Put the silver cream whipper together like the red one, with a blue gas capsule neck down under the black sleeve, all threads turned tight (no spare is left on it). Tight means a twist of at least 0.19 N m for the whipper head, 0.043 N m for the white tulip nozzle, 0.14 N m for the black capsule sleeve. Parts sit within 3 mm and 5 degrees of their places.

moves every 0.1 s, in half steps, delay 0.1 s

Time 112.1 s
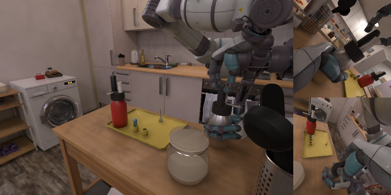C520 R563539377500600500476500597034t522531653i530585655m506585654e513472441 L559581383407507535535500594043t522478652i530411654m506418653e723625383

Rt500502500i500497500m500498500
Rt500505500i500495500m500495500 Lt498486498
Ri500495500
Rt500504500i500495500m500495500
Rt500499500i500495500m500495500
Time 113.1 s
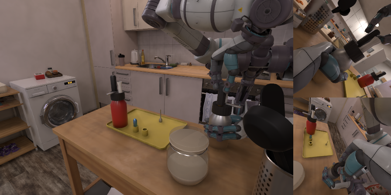C520 R563539377500600500476500597021t522533653i530574655m506576655e513472441 L559581383407507535535500594043t522478652i530411654m506418653e723625382

Rt500508499i499496498m500496499
Rt501511498i499494497m500495499
R500500500500506500500t500509498
R500500500500522500500
R500500500500544500500
R499500501500572500500i500495498
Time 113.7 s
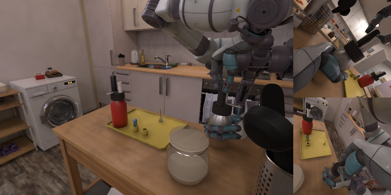C520 R563539377500600500486500599018t521535653i530573654m506575655e513472442 L559581383407507535535500594043t522478652i530411654m506418653e723625383

R499500501500596500500
R500500503500610500500t501509498i500494498m500496498
R500500503500614500500t501510498i500493498e458516573
R500500503499614499500t501511498m500495498e447534588
R500500503499614499500i499492498
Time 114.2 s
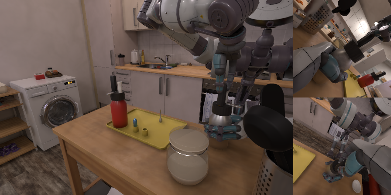C520 R563539378499600500570501572018t521536653i530573654m505576654e507473453 L559581383407507535535499594043t522478652i530411654m506418653e723625382

R501500501499614499500
R503500500499614499500t502511497
R503500500496614499500
R503500500496612499500
R503500500496602499500
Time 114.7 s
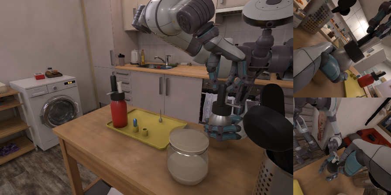C520 R564539378499600501597501477017t521536653i530573655m505576655e498476480 L559581383407507536536499593043t522478652i530411654m506418653e723624382

R501502499497592500500e522460584
R500502497497584500500
R501500499499576501500
R501502499497572503500e587384539
R499502499499570504500e607372527
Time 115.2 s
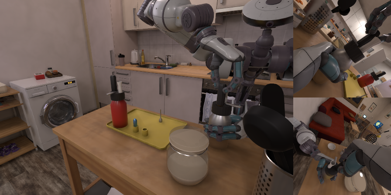C520 R565539378501600501553500415017t521536653i530572655m505576655e506464500 L559581383407507536536500593043t522478652i530411654m506418653e723625382

R500500500499566504500e607388516
R497502500499560501500e595410505
R496502499499554501500e586424496
R497502500500552503500e579436489
R499502499500554503500e570448481
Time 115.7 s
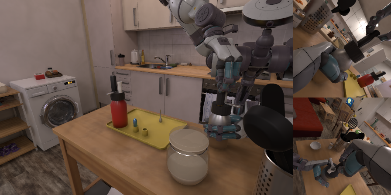C520 R565539377501600500500500400017t521536653i530572655m505575655e530438503 L559581383407507535535500593043t522478652i530411654m506418653e723625382

R499502499500562503500e547464473
R497502497502570504500e519484463
R497502497502574504500e497500448
R496504496500586503500e487508424
R496504496501602501500e476518395
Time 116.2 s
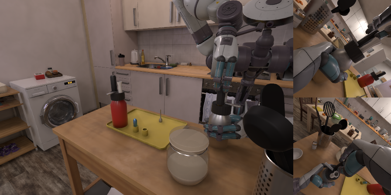C520 R565539377500600500442500418017t521536653i530572655m505575655e538432495 L559581383407508535535500594043t521478652i530412654m506418653e723625382

R497502494501610501500e470534372
R497502494503612503500e465548362
R497502497503612503500e467560364
R497502500503610503500e468566376
R497502500504590501500t501511497i500493497m501494497e475558404
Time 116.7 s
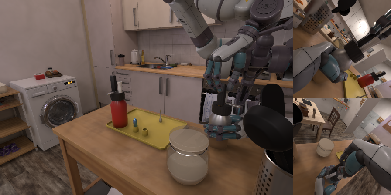C520 R564539376500600499400500504017t521536653i530572655m505575655e530442465 L559581383407507535535500594043t522478652i530412654m506418653e723625382

R497502500503564500500e484540438
R499500501503536500500e493522466
R501500501503514500500i500495498
Rt501507498i500497499m500496498
hold
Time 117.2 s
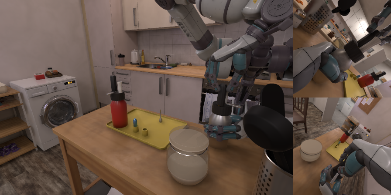C520 R563539376500600500410500544017t521536653i530572654m506575654e526451450 L559581383407507535535500594043t522478652i530411654m506418653e723625382

Rt501506499
Rt500503500i500498500m500498500
R500500500500498500500t500501500i500500499m501500500
R500500500500496500500t500499500i500501500m500501500
R500500500500494500500
R500500500500482500500t500499500i500501500m500501500
R501500499500466500500t500498500i500502500m500502500
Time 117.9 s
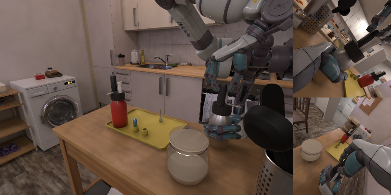C520 R563539376500600500409500541021t521534653i531574654m505577654e526451451 L559581383407507535535500594043t522478652i530411654m506418653e723625382

R503500500501440499500t500494500i500507500m500507500e467516535
R503500500500412497500i499512500m500507500
R501502501499394499500t500497500i499509500m500506500e427548580
R503500503499386499500t500501500i499504500
R503502503499388499500
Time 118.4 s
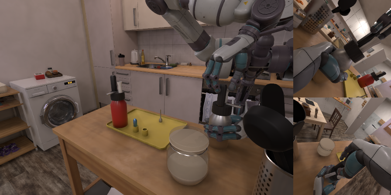C520 R564539376500600501402500481036t521529653i530585654m505584655e516456462 L559581383407507535535499594043t522478652i530411654m506418653e723625382

R503500503498392496500e414598603
R500500503498396496500
R499500501498402496500
R500502503498406496500
R501502501498412496500e459590558
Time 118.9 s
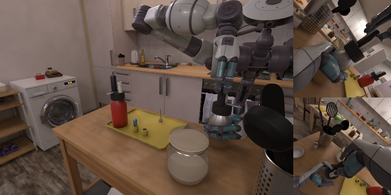C520 R565539377499600501460501408035t521530653i530585654m505585655e497479485 L559581383407508535535499594043t522478652i530411654m506418653e723625382

R499500501498416496500
R499500501498418496500
R499500501498418496500
R497500500501418496500e487538496
R496500499501420496500
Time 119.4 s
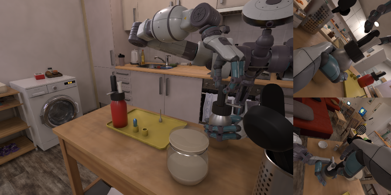C520 R565539378498600500535500407035t521530653i530585654m505585655e490495495 L559581383407507535535499594043t522478652i530411654m506418653e723625382

R497502500503420497500
R497502500501416499500
R497500500501414499500e501506438
R496500499503408497500
R496502499504398498500
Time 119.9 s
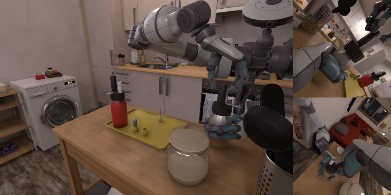C520 R565539379499600499590501456035t521530653i530585654m505585655e489499486 L559581383407507535535499594043t522478652i530411654m506418653e723625382

R496502499504392498500
R497500497504388498500e527486385
R496500496503384500500
R497502494503384500500e538492384
R497502494504388501500
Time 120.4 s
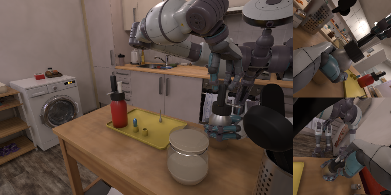C520 R563539379500600498587501550035t521530653i530585654m505585655e494496460 L559581383407507535535499594043t522478652i530411654m506418653e723625382

R497500494503392503500
R498498496503402503500e546448439
R500500497503414503500e557402466
R500498497502424504500e562382487
R500498497500436503500e554406493
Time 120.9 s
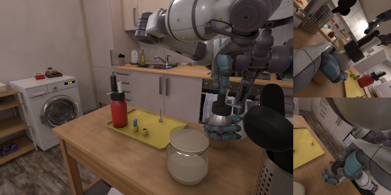C520 R563540378501600500513500599035t521530653i530585654m505585655e505486442 L559581383407507535535499594043t522478652i530411654m506418653e723625382

R499500499501450501500e538436498
R497500497501472501500
hold
hold
Rt500502500i500499500m500498500
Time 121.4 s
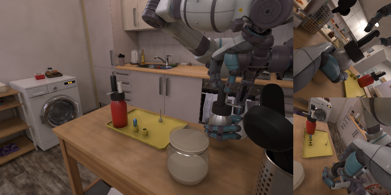C520 R563539377500600500476500597035t521530653i530585654m505585655e513472441 L559581383407507535535499594043t522478652i530411654m506418653e723625383

Rt500505500i500496500m500495500
Ri500496500
Rt500504500i500496500m500495500
Rt500504500i500495500m500495500
Rm500495500
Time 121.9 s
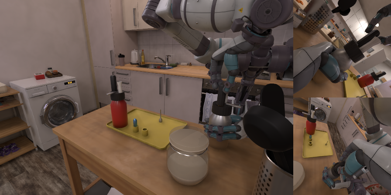C520 R563539377500600500476500597025t521535653i529581654m505580655e513472441 L559581383407507535535499594043t522478652i530411654m506418653e723625383

Rt500498500i500495500m500495500
Ri500495500m501500500
Ri500495500m500500499
Rt500502500i500499500m500498499
Rt500506499i500498499m500496499
Rt501509498i500496498
R500502500500502500500t501509498i500495498m500496499
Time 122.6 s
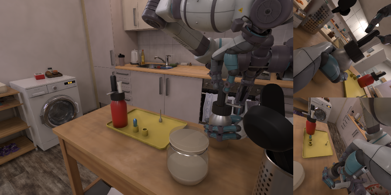C520 R563539377500600500476500597020t521535653i530575655m506576655e513472441 L559581383407507535535499594043t522478652i530411654m506418653e723625382

R500502500500518500500
R499500501500538500500
R499500501500568500500
R497502503499594499500t500509498
R499500504499610499500i500495499
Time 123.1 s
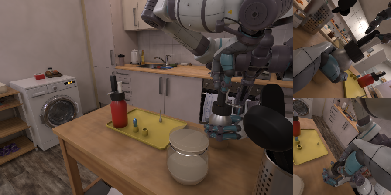C520 R563539378499600500512500599018t521536653i530574654m505576655e512472443 L559581383407507535535499594043t522478652i530411654m506418653e723625383

R499500504499614499500t501511497i500494498m501495498
R500500503499614499500t502512497i500493498
R500500503499614499500
R500500503499616499500m500494498e468506613
R501502501497614497500
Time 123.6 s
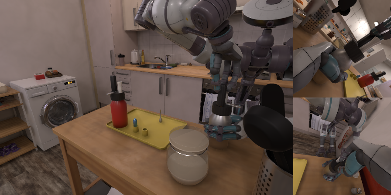C520 R564539378499600500591501541018t521536653i530573654m506576655e504473463 L559581383407507535535499594043t522478652i530411654m506418653e723624382

R501502501497612497500
R501500501497610497500e495490616
R501502501499604499500
R503502500497596500500
R504502498497588500500e556420575
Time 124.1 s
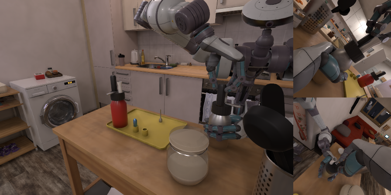C520 R564539379500600500584500446018t521537653i530573654m505576655e502470491 L559581383407508536536500593043t522478652i530411654m506418653e723624382

R501502499497580500500
R500502500497576503500e594390540
R500502500499572504500e601396524
R500502500499566501500e611398508
R499502499499560501500e617402498
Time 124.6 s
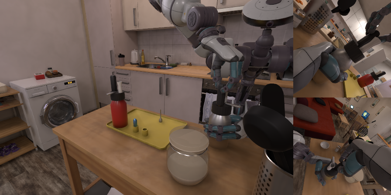C520 R565539378500600499530499405018t521537653i530573654m505576655e521446503 L559581383407507535536500593043t522478652i530411654m506418653e723625382

R499502499500552503500e599424492
R500502500500548503500e556458490
R500504500500548503500e524484489
R497504500501550501500e508494483
R499502499501558501500e501498473
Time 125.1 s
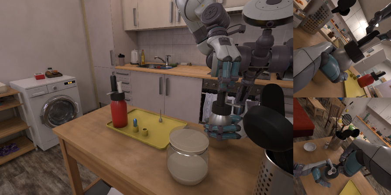C520 R565539377500600499483499401017t521537653i530573654m505576655e539431501 L559581383407507535535500594043t521478652i530411654m506418653e723625382

R497502497500568503500e496498458
R498504496500580503500e491504437 Lt500486499i499511498
R497504494500596503500e481514407
R496502496501608501500e471528379
R496502496503614503500e465542362
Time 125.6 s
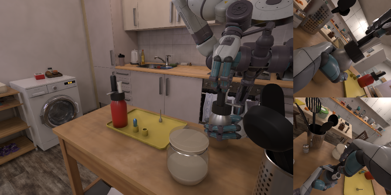C520 R565539377500600498429499430017t522537653i530573654m505575655e537433488 L559581383407508535535500594043t521478652i530412654m506418653e723625382

R496502496503614503500e465556357
R497502497503612503500e465564365
R496502499503602503500e472562388
R497502500504578501500e481550421
R499500501504550501500i499494498m501494497e490532452
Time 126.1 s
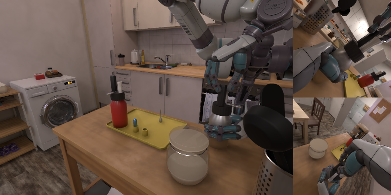C520 R564539376500600498404500529017t522536653i530573654m505575655e527447456 L559581383407507535535500594043t522479652i530412654m506418653e723625383

R500500500503524500500
R500500500
hold
hold
hold
R500500500500498500500t501510497i500495498
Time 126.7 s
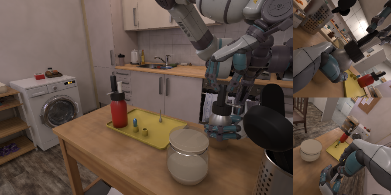C520 R564539376500600500410500544018t522536653i530574654m506575654e526451450 L559581383407507535535500594043t522478652i530412654m506418653e723625382

R500500500500496500500t500505499i500498499m500497499
R500500500500496500500t499500500i499500500m500501500
R500500500500492500500t500499500i500501500
R500500500500478500500m500501500
R501502499500460500500t500499500i500501500m500501500e479512519
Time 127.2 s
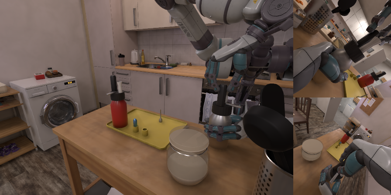C520 R564539376500600500408500539021t522535653i530575654m506577655e526451451 L559581383407507535535500594043t522479652i530412654m506418653e723625382

R503502500500432500500t499498500i500502500m500502500
R503502500500404500500t499494500i500506500m500507500e439536564
R503500503499390499500i500510500m500509500
R502502504499386499500t500497500i500508500m500506500
R502500504499388499500t500501500i500504500e414586603
